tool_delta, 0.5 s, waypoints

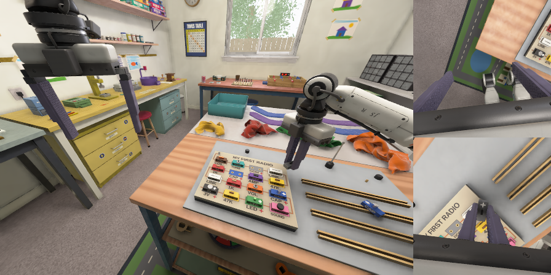R 300 335 365, 4 100 -2, 31 -3 -95, 19. L -236 155 284, 0 100 0, 97 0 22, 128. Base. Camera 431, 0 53 85, 100 0 0

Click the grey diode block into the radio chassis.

R419438506502496571481 L501500500 B501500500
